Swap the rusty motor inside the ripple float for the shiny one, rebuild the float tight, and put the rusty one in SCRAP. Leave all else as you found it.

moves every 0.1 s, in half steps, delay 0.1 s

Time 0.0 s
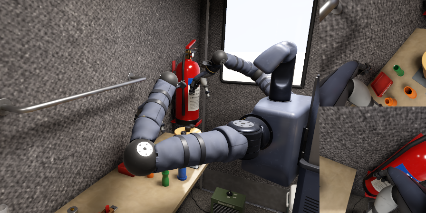C516 R554568550500600500430500572096t515488623i521606624m504606625r487607622l472604602e639545569 L493582468500600500570500428096t515512623i521394624m504394625r487393622l472396602e489571381

hold
B499500497
B497500489
B495500478
L503498501 B493500467
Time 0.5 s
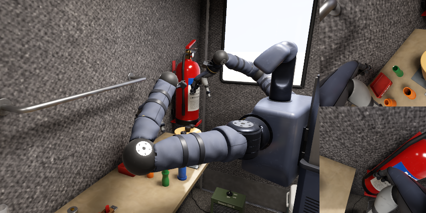C516 R556568551500600500432500573096t515488623i521606624m504606625r487607622l472604602e641545569 L494582470500600500568500427096t515512623i521394624m504394625r487393622l472396602e489571383

R504500502 B490500457
L501500502 B487501447
B485501439
R504498499 L503498500 B484501434
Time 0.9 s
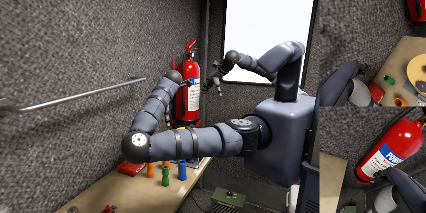C516 R576568555500600500443500582096t515488623i521606624m504606625r487607622l472604602e660545562 L502582483500600500557500418096t515512623i521394624m504394625r487393622l472396602e485571396

B483501429
L501500501 B482501424
B481501421
B481502420
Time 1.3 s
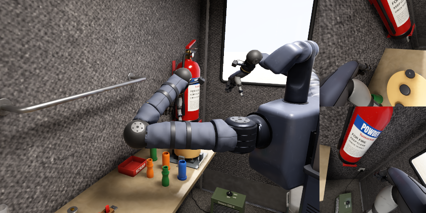C516 R607568556500600500462500592096t515488623i521606624m504606625r487607622l472604602e689545544 L519582502500600500538500408096t515512623i521394624m504394625r487393622l472396602e484571420

B481502420
B482501424
B482501429
B483501432
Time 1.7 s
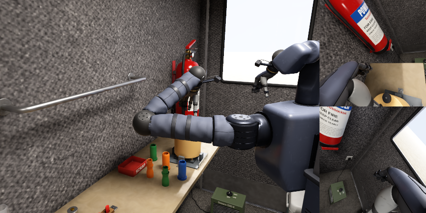C516 R639568549500600500485500599096t515488623i521606624m504606625r487607622l472604602e717545518 L542582517500600500516500401096t515512623i521394624m504394625r487393622l472396602e488571446

B485501437
B488501445
L497500501 B489501455
R498500501 B491501465
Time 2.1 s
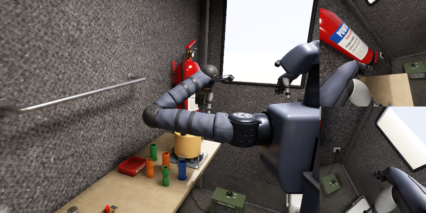C516 R662568538500600500503500600096t515488623i521606624m504606625r487607622l472604602e734545492 L561582524500600500497500400096t515512623i521394624m504394625r487393622l472396602e495571465

R496500499 L497500497 B494501476
B497501486
R497500504 L498502502 B499500496
B501500506
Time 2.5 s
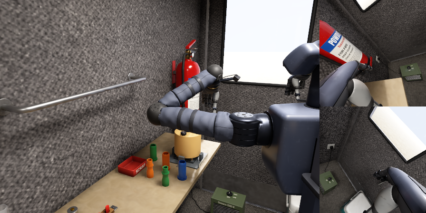C516 R670568533500600500509500600096t515488623i521606624m504606625r487607622l472604602e739545481 L567582526500600500491500400096t515512623i521394624m504394625r487393622l472396602e499571472

R498500500 L498500500 B502501517
B502501527
R498500500 B503501535
B504501543
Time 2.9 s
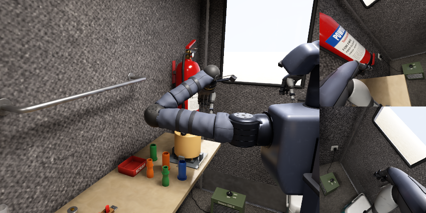C516 R662568536500600500503500600096t515488623i521606624m504606625r487607622l472604602e736545486 L561582523500600500497500400096t515512623i521394624m504394625r487393622l472396602e497571467

R498500501 L498500499 B504501551
B504501558
B505501565
B506501570
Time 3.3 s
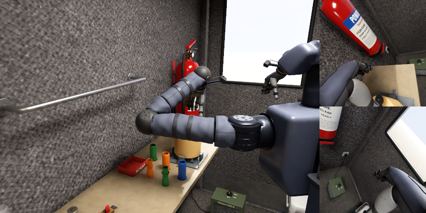C516 R642568543500600500487500599096t515488623i521606624m504606625r487607622l472604602e724545504 L544582513500600500513500401096t515512623i521394624m504394625r487393622l472396602e490571448

R498500499 L498500499 B507501574
B507501577
B506501580
B506501581
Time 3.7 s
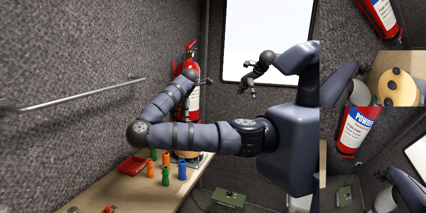C516 R612568545500600500465500594096t515488623i521606624m504606625r487607622l472604602e701545526 L523582494500600500535500406096t515512623i521394624m504394625r487393622l472396602e485571420

B506501582
B506501580
B506501577
B506501574
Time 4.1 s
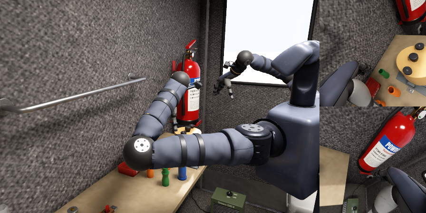C516 R580568540500600500443500582096t515488623i521606624m504606625r487607622l472604602e671545543 L507582469500600500557500418096t515512623i521394624m504394625r487393622l472396602e488571388

B506501570
B505501564
B504501557
B504501550
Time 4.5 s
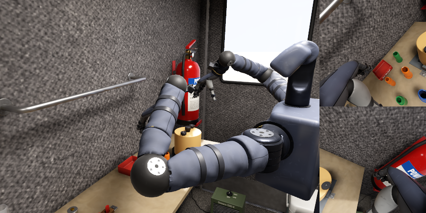C516 R555568531500600500428500569096t515488623i521606624m504606625r487607622l472604602e643545552 L498582446500600500572500431096t515512623i521394624m504394625r487393622l472396602e497571361

L503498501 B503501543
R501500502 B502501534
L501500502 B502501526
B501501517
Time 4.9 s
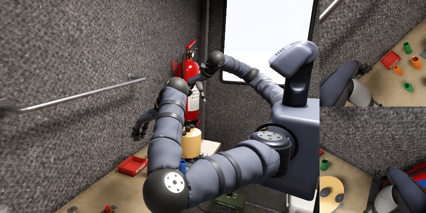C516 R542568523500600500420500560096t515488623i521606624m504606625r487607622l472604602e624545555 L495582431500600500580500440096t515512623i521394624m504394625r487393622l472396602e505571346

R503500503 L501500504
R503500503
hold
hold
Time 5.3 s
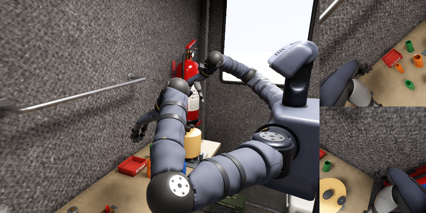C516 R540568522500600500419500558096t515488623i521606624m504606625r487607622l472604602e621545555 L495582429500600500581500442096t515512623i521394624m504394625r487393622l472396602e507571344

hold
B500500500
R500496500 L500496500
R500490500e500490500 L500488500e500490500
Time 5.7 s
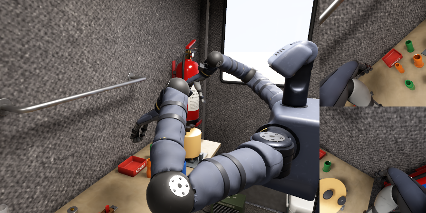C516 R540568521500600500419500558096t515488623i521606624m504606625r487607622l472604602e621545555 L495582429500600500581500442096t515512623i521394624m504394625r487393622l472396602e507571344

R500480500e500480500 L500480500e500480500
R502474499e501472502 L502474499e502472499
R502468499e501468502 L502470499e502466499
R500462500e500460500 L500462500e502460499
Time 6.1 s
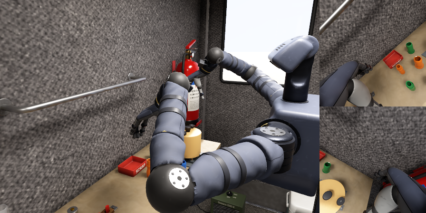C516 R540563521500600500419500558096t515488623i521606624m504606625r487607622l472604602e621541555 L495577429500600500581500442096t515512623i521394624m504394625r487393622l472396602e506567344

R500454500e500456500 L500454500e498456501
R500448500e499452498 L500448500e497454503
R500446500e499452498 L500446500e498454505
R500450500e499454498 L500450500e499454503
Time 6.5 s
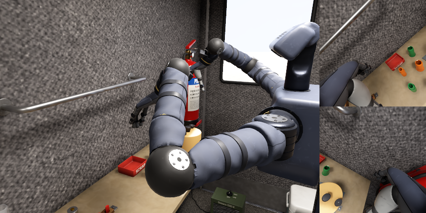C516 R540553522500600500419500558096t515488623i521606624m504606625r487607622l472604602e621532555 L495567429500600500581500442096t515512623i521394624m504394625r487393622l472396602e506558344

R500456500e500458500 L500456500e500458500
R500458500e500460500 L500458500e500460500
R500462500e500462500 L500462500e500460500
R502464499e500462500 L503464501e500462500
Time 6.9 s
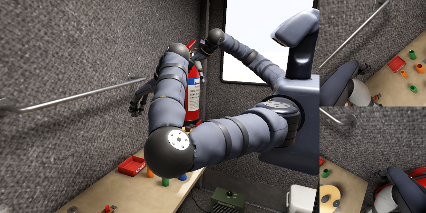C516 R540543521500600500419500558096t515488623i521606624m504606625r487607622l472604602e621522555 L495557429500600500581500442096t515512623i521394624m504394625r487393622l472396602e506549344

R502464499e501462502 L502464499e500462500
R500460500e500458500 L500458500e502458499
R500460500e500458500 L500460500e502458499
R500456500e500458500 L500458500e500458500
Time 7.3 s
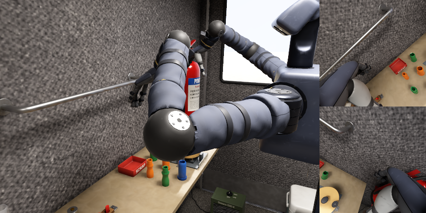C516 R540535521500600500419500558096t515488623i521606624m504606625r487607622l472604602e621513555 L495549429500600500581500442096t515512623i521394624m504394625r487393622l472396602e506540344

R500458500e500458500 L500458500e500458500
R500456500e500458500 L500456500e500458500
R500458500e500458500 L500458500e500458500
R500460500e500458500 L500460500e500458500
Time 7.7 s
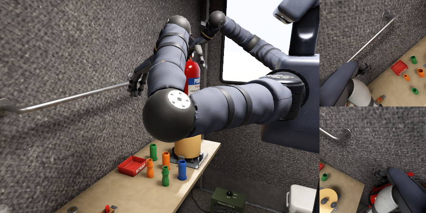C516 R540525522500600500419500558096t515488623i521606624m504606625r487607622l472604602e621504555 L495539429500600500581500442096t515512623i521394624m504394625r487393622l472396602e506531344

R502458499e500458500 L500458500e500458500
R502458499e500460500 L500458500e500458500
R500460500e500460500 L502460499e500460500
R500460500e500460500 L502458499e500460500
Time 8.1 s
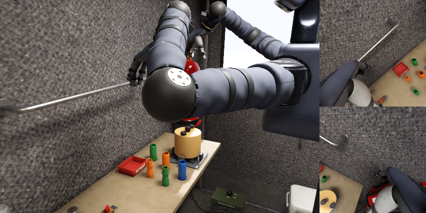C516 R540516521500600500419500558096t515488623i521606624m504606625r487607622l472604602e621495555 L495531429500600500581500442096t515512623i521394624m504394625r487393622l472396602e506522344

R500460500e500460500 L500460500e500460500
R500458500e500460500 L500460500e500460500
R500460500e500460500 L500462500e500460500
R500460500e500460500 L500460500e500460500
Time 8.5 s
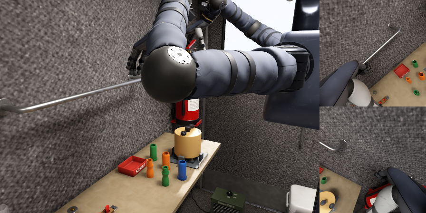C516 R540508521500600500419500558096t515488623i521606624m504606625r487607622l472604602e621487555 L495522429500600500581500442096t515512623i521394624m504394625r487393622l472396602e506513344

R500462500e500460500 L500460500e500460500
R500460500e500460500 L500458500e500458500
R502460499e500460500 L500460500e500460500
R502460499e500460500 L500460500e500460500
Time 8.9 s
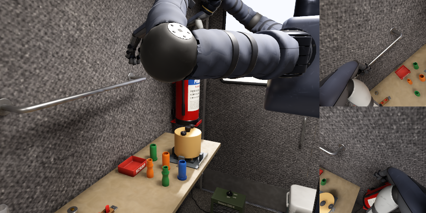C516 R540499521500600500419500558096t515488623i521606624m504606625r487607622l472604602e621478555 L495513429500600500581500442096t515512623i521394624m504394625r487393622l472396602e506504344

R500460500e500460500 L500460500e500460500
R501460502e500460500 L500460500e500460500
R500460500e500460500 L502460499e500460500
R500462500e500460500 L502462499e502460499
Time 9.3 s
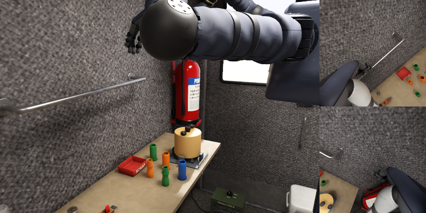C516 R540490522500600500419500558096t515488623i521606624m504606625r487607622l472604602e621469555 L495504429500600500581500442096t515512623i521394624m504394625r487393622l472396602e506495344

R500468500e501462502 L500468500e503462497
R500474500e501468502 L500474500e502466495
R500482500e501480502 L500482500e501478497
R500490500e500490500 L500490500e500490500
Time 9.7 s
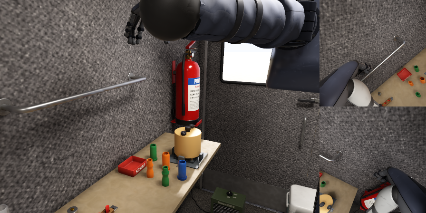C516 R540484521500600500419500558096t515488623i521606624m504606625r487607622l472604602e621461555 L495498429500600500581500442096t515512623i521394624m504394625r487393622l472396602e507487344

hold
hold
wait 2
Rm500499500
Ri498500500m500488501r500494501l500499500
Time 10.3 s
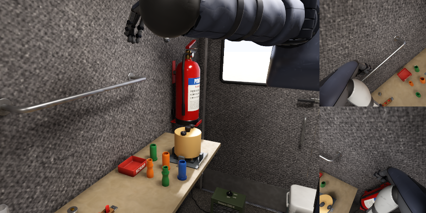C516 R540483521500600500419500558096t515488623i521606624m504606625r487607622l472604602e621460555 L495497429500600500581500442096t515512623i521394624m504394625r487393622l472396602e507486344

Ri496500500m500457488r500467498l502482507
Ri495500500m502442464r502438474l505451500
Rm502457455r502445453l507438474
Ri498500500m502481466r503470452l505457455
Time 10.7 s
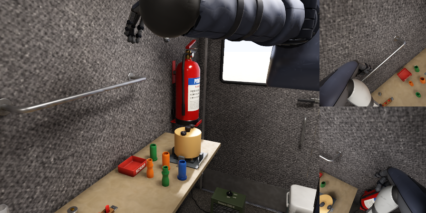C516 R540483521500600500419500558076t515488623i517605624m505553602r487555608l474568608e621460555 L495497429500600500581500442096t515512623i521394624m504394625r487393622l472396602e507486344

Rl503485459
Rm500498493l500499480
Rm500499495l500500494
Rr501500498
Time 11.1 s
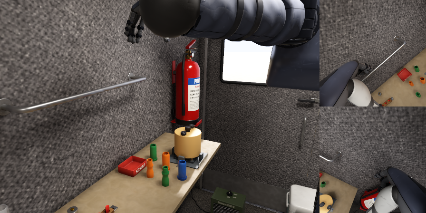C516 R540483521500600500419500558072t515488623i515605624m506544577r490539570l478539561e621460555 L495497429500600500581500442096t515512623i521394624m504394625r487393622l472396602e507486344

Rl501501499 Li498500500m500512501r500507501l500501501
Rr500500498 Li496500500m500543488r500533498l502518507
Rr500501498 Li495500500m501558464r501561474l505549500
Lm502543455r502554453l507562474
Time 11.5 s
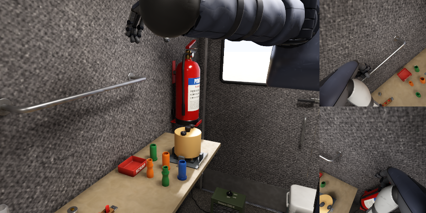C516 R540483521500600500419500558072t515488623i515605624m506543574r490539568l479539560e621460555 L495497429500600500581500442087t515512623i518395624m504425620r488416622l473407607e507486344

Li498500500m502519466r499529452l504543454
Lr500508472l502516462
Lm500502493r501501489
Lm500501495r501500496
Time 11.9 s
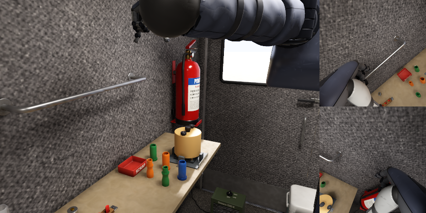C516 R540483521500600500419500558072t515488623i515605624m506543574r490540567l479539560e621460555 L495497429500600500581500442072t515512623i515395624m506456579r489460570l478462565e507486344

R502510499500504500500t500507502i500493502 Lt500493501i500507501r501500497l500499495
R501528497500510500500t500512501i500489501 Lt500488501i500511501l500499496
R501552496500518500500t500511501i500489501 Lt500487501i500513501r500500499
R499576492500526500500t500511500i500488500 Lt500487500i500514500
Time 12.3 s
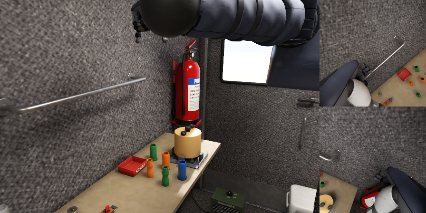C516 R540487521500600500422500563058t515497625i516596626m506543574r490540567l479539560e620461555 L495497429500600500581500442058t515503624i515404625m506457574r490460566l478461560e507486344

R500592489500530500500t500510500i500488500 Lt500487500i500514500
R500598489500534500500t500512500i500488500 Lt500487500i500513500
R500600489500534500500t500511500i500488500e462528495 Lt500493500i500506500
R500602489500534500500t500510500i500488500e458526490 Lt501475496i502523496m500500498r500500498l501500498
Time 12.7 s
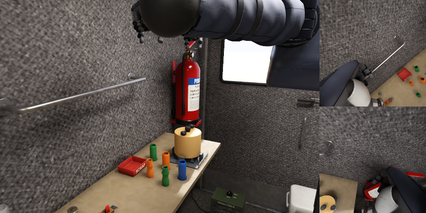C516 R540507519500600500439500579038t515510625i516582625m506543574r490540567l479539560e615467556 L495497429500600500581500442034t515488624i515421625m506457574r490460566l478461560e507486344

R500602487500536500500t500510500i500495500e457514486 Lt500497500i500501500m500499500r501500500l501500500
R500602489500536500500t500508500i500495500e453518483 Lt500493499i500507499m500499500r500500499
R500600489500536500500t501510498i501486497m500500499r500500498l500500499e450522480 Lt499509502i498490502m500500501r500500501l500500501
R500602489500536500500t500501500i499498500m500501500r500500499e449524478 Lt500506501i499494501
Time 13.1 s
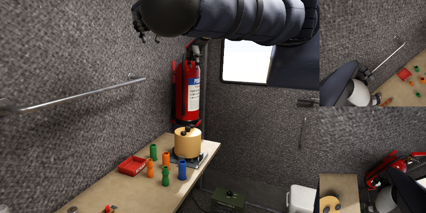C516 R540530517500600500461500592022t515521625i516573626m506543574r490540567l479539560e605471553 L495497429500600500581500442020t515478624i516429624m506456574r490460565l479461559e507486344

R500602489500534500500t500510498i500491498e449538476
R500602489500534500500t499498501i499506501m500500501e451554477 Lt500502500
R500600489500536500500l500500501
R500600489500536500500
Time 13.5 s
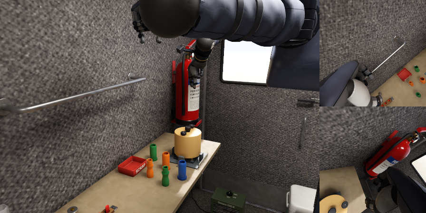C516 R540552514500600500487500599014t515526624i515567625m506543574r490540566l479539559e594480548 L495497429500600500581500442029t515483625i515423626m506456574r490460566l479461560e506486344

R502598489500534500500
R502592489500532500500e471562474
R501578491500526500500
R500558494500520500500
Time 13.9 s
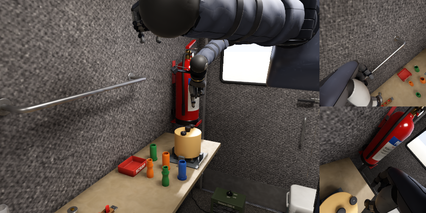C516 R540573512501600500512500599019t515523625i515571625m506543575r490540566l479539560e587495543 L495497429500600500581500442029t515483625i515423626m506456574r490460566l479461560e506486344

R501536497500512500500
R502516499
hold
hold
